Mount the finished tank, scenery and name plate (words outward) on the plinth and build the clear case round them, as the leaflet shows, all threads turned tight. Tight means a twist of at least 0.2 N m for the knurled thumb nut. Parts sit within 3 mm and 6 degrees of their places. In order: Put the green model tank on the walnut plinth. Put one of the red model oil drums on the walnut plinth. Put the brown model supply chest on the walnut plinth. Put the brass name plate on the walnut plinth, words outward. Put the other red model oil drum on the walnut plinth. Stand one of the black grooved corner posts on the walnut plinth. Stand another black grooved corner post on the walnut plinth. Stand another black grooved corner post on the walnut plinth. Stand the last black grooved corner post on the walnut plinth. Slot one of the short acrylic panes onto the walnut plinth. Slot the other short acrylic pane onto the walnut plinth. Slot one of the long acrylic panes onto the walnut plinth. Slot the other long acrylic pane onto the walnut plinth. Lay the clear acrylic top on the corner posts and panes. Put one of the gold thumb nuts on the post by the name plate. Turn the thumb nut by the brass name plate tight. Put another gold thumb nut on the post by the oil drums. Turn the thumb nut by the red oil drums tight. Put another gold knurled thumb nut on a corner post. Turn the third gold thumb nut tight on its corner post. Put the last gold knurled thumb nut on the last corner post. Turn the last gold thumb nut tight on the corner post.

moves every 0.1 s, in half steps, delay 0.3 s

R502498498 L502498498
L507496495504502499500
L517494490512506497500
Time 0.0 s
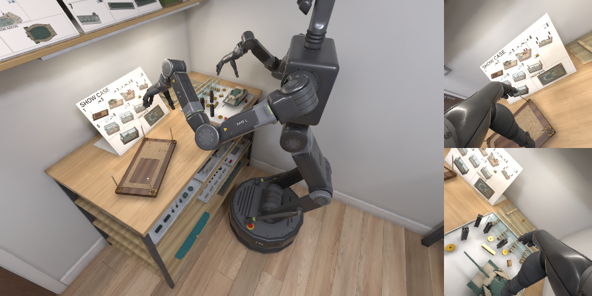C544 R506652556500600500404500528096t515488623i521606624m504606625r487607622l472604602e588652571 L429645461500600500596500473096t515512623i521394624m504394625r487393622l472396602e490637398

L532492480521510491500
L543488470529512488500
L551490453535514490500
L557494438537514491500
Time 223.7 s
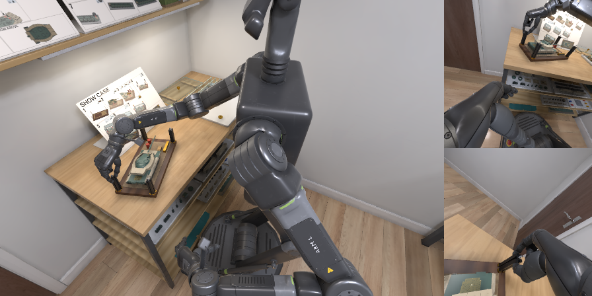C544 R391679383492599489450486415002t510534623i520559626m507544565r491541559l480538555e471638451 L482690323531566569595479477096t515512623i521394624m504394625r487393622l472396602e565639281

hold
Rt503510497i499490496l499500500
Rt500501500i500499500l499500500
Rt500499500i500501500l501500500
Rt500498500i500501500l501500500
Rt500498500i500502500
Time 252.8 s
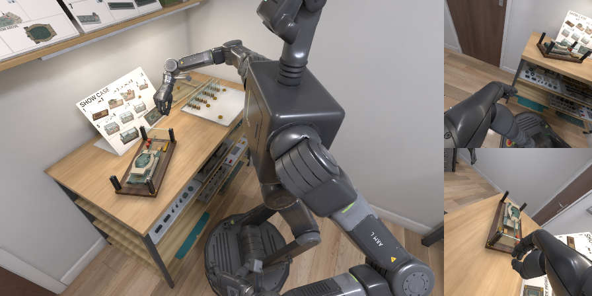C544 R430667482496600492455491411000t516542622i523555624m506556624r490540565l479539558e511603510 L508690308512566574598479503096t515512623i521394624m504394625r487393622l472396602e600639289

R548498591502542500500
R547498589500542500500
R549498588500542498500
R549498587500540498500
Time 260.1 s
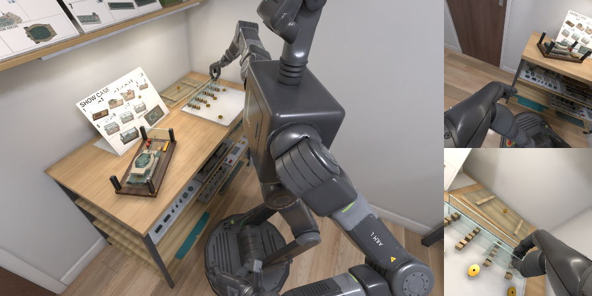C544 R486670585494600503412493547000t515541624i522553626m507553625r490541558l479538554e526579513 L508690308512566574598479503096t515512623i521394624m504394625r487393622l472396602e599639288

R469432433500496500500
R458462407500494500500
R452482395498494500500
R450496389498494500500
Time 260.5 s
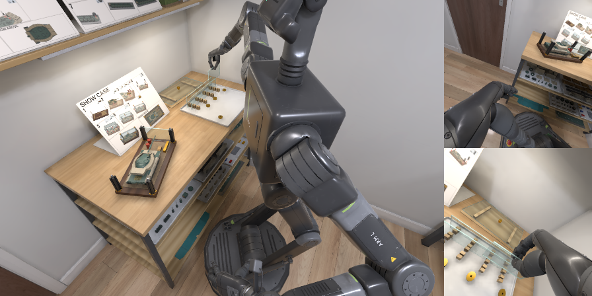C544 R485653580494600503412493547000t515541624i522553626m507553625r490541558l479538554e529566510 L508690308512566574598479503096t515512623i521394624m504394625r487393622l472396602e599639288

R450498389498494500500
R450498389500494500500
R450498389500494500500
R450498389
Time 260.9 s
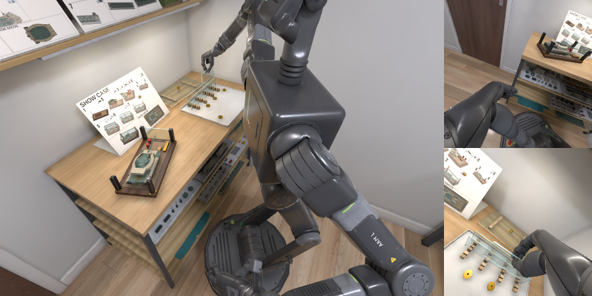C544 R474650557494600503410493543000t515541624i522553626m507553625r490541558l479538554e535551504 L508690308512566574598479503096t515512623i521394624m504394625r487393622l472396602e599639288

R450498389498496500500
R450498389498494500500
R450498391498492500500
R450498389e492506503
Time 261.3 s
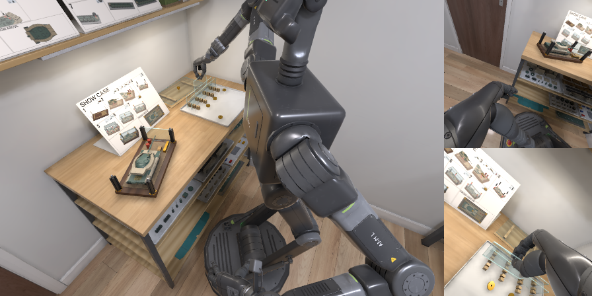C544 R466650538494600503409493541000t515541624i522553626m507553625r490541558l479538554e537548502 L508690308512566574598479503096t515512623i521394624m504394625r487393622l472396602e599639288

R450498389500494500500e485510506
R452498389500494500500e479516511
R450498389500494500500e474524515
R450498389498494500500e466532518
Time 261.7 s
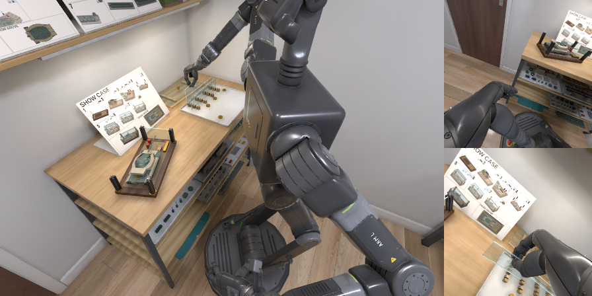C544 R456650516493600502407493537000t515541624i522553626m507553625r490541558l479538554e537548502 L508690308512566574598479503096t515512623i521394624m504394625r487393622l472396602e599639288

R450500389500494500500e458542521
R450498389500494500500
R451500395500494500500
R458498410
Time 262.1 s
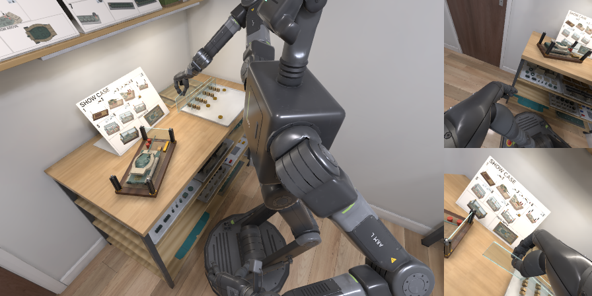C544 R447650494493600501406493533000t515541624i522553626m507553625r490541558l479538554e531553505 L508690308512566574598479503096t515512623i521394624m504394625r487393622l472396602e600639288

R469498433500496500500
R483498464500498502500
hold
hold
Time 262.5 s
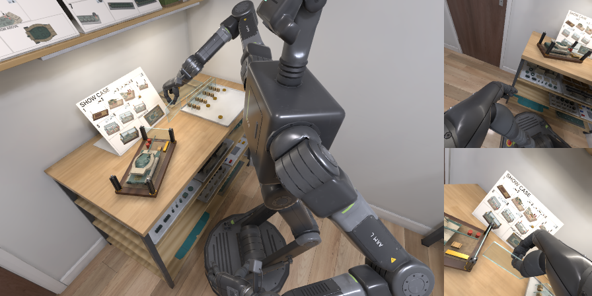C544 R438650475493600501405493530000t515541624i522553626m507553625r490541558l479538554e522567510 L508690308512566574598479503096t515512623i521394624m504394625r487393622l472396602e600639289

hold
R488498487500492500500
R476498473500484500500
R464500454500472498500
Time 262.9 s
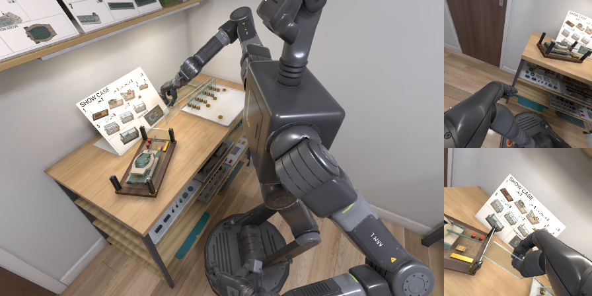C544 R437650472492600501405492530000t515541624i522553626m507553625r490541558l479538554e520572511 L508690308512566574598479503096t515512623i521394624m504394625r487393622l472396602e600639289

R455500443500464498500
R450500436500460500500
R447498434500460502500
R449498434500460502500
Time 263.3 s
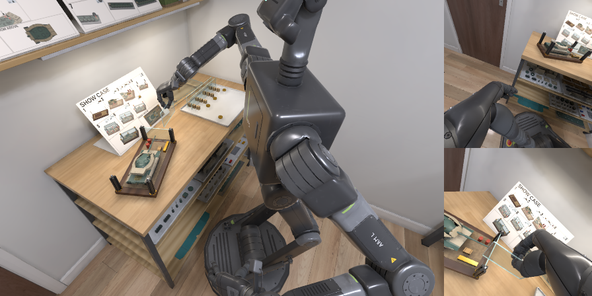C544 R432650466493600500402493516000t515541624i522553626m507553625r490541558l479538554e518578512 L508690308512566574598479503096t515512623i521394624m504394625r487393622l472396602e600639289

R450498436500460500500
R451500434500458500500
R451498432500458500500
R455498433500460502500
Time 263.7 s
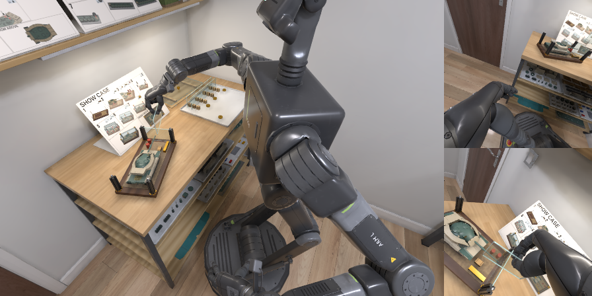C544 R422650452493600498401493486000t515541624i522553626m507553625r490541558l479538554e508610508 L508690308512566574598479503096t515512623i521394624m504394625r487393622l472396602e600639289

R459498433500460502500
R467500430500458500500
R471498429498460500500
R477498428498460500500
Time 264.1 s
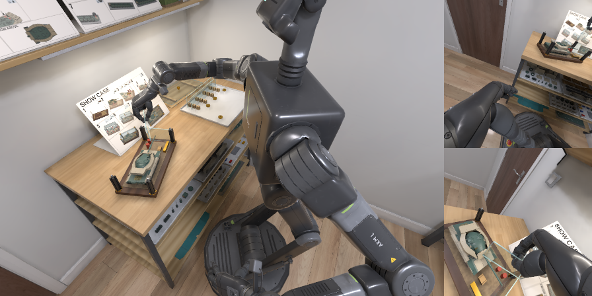C544 R414650440494600496408493461000t515541624i522553626m507553625r490541558l479538554e499619501 L508690308512566574598479503096t515512623i521394624m504394625r487393622l472396602e600639289

R481500426500460500500
R486500423500460502500
R492500422500460500500
R498498422500460500500
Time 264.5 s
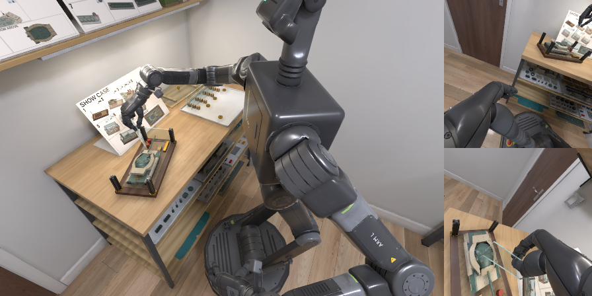C544 R409650426495600494423493437000t515541624i522553626m507553625r490541558l479538554e488625493 L508690308512566574598479503096t515512623i521394624m504394625r487393622l472396602e600639289

R500498421500460500500
R502498421498460500500
R502500421498460500500
R502498421500460500500
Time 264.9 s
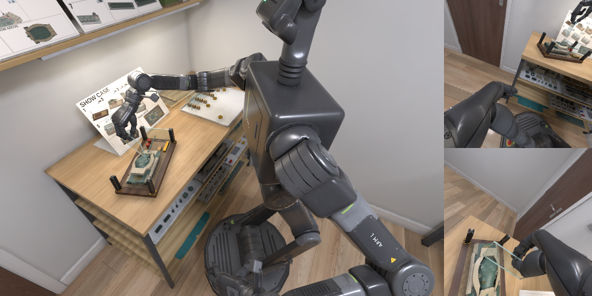C544 R408650410497600494443493418000t515541624i522553626m507553625r490541558l479538554e478627483 L508690308512566574598479503096t515512623i521394624m504394625r487393622l472396602e600639289

R502500421500460500500
R502498421500460500500
R503504425500462500500
R501518447498474500500
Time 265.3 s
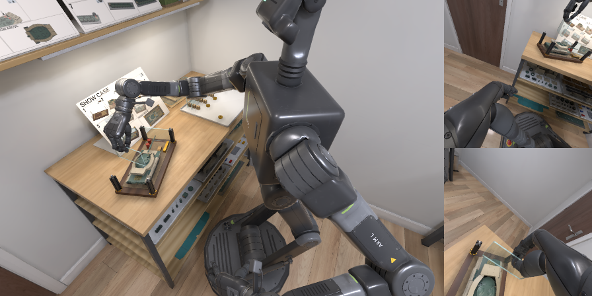C544 R408650394499600493468493405000t515541624i522553626m507553625r490541558l479538554e469628471 L508690308512566574598479503096t515512623i521394624m504394625r487393622l472396602e600639289

R501536474498486500500
R501530494
hold
hold
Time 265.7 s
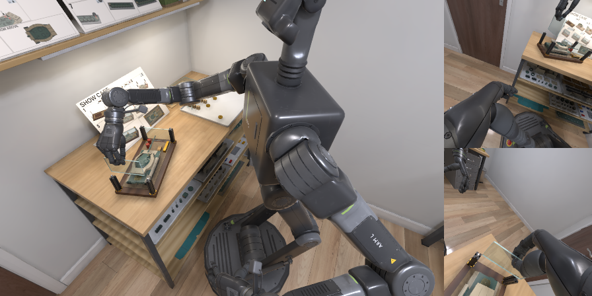C544 R409652381501600492490492401000t515541624i522553626m507553625r490541558l479538554e462628458 L508690307512566574598479503096t515512623i521394624m504394625r487393622l472396602e600639289

hold
hold
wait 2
R501500504
hold
